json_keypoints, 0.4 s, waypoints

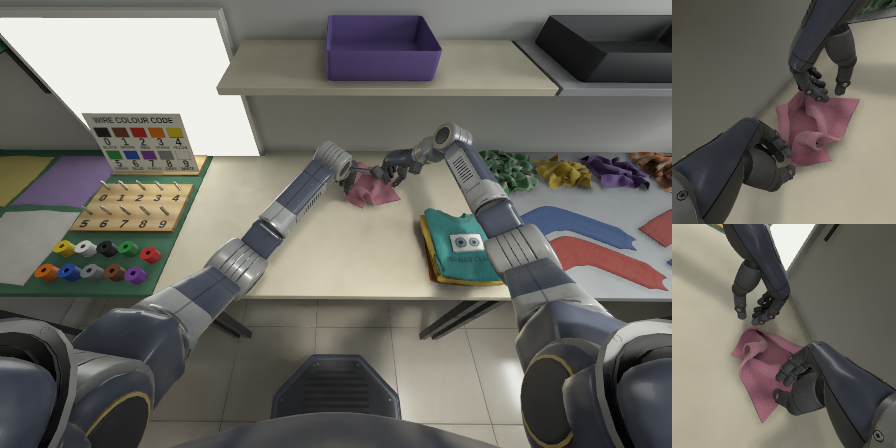R 670 -176 837, 0 3 -100, 66 75 2, 10, tips 15 34 124, 21 59 126, 4 60 126, -13 60 122, -27 62 109. L 643 -39 835, 1 -2 -100, -97 26 -1, 10, tips 15 -34 124, 21 -59 125, 4 -60 125, -12 -60 122, -27 -62 109. Base. Head 0 55. Camera 108 -1 1406, 57 0 -82, 0 -100 0
{"right": {"points": [670.0, -179.3, 956.5, 660.3, -187.3, 836.2, 680.1, -164.7, 836.9], "thumb": [15.1, 34.3, 124.5], "index": [21.2, 59.2, 125.7], "middle": [4.3, 59.5, 125.7], "ring": [-12.8, 59.9, 121.5], "little": [-27.1, 61.7, 109.5]}, "left": {"points": [642.0, -37.3, 954.6, 628.6, -35.2, 834.4, 658.0, -43.1, 834.9], "thumb": [15.0, -34.0, 124.5], "index": [20.6, -59.4, 125.0], "middle": [4.1, -59.6, 125.0], "ring": [-12.0, -60.4, 122.0], "little": [-27.0, -62.4, 109.4]}, "base": [0.0, 0.0, 0.000], "head": [0.002, 0.958]}

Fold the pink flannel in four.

{"right": {"points": [690.9, -181.1, 913.3, 681.5, -190.1, 793.0, 701.3, -167.4, 793.6], "thumb": [14.6, 34.2, 124.3], "index": [21.2, 59.9, 125.2], "middle": [4.3, 58.9, 125.2], "ring": [-12.8, 59.8, 121.5]}, "left": {"points": [662.6, -58.5, 913.7, 647.8, -54.9, 793.7, 677.3, -62.9, 793.7], "thumb": [14.5, -34.5, 124.2], "index": [20.6, -59.9, 125.2], "middle": [4.1, -59.8, 125.2], "ring": [-12.1, -60.3, 122.0], "little": [-27.1, -62.3, 109.5]}, "base": [-0.2, -0.3, 0.000]}
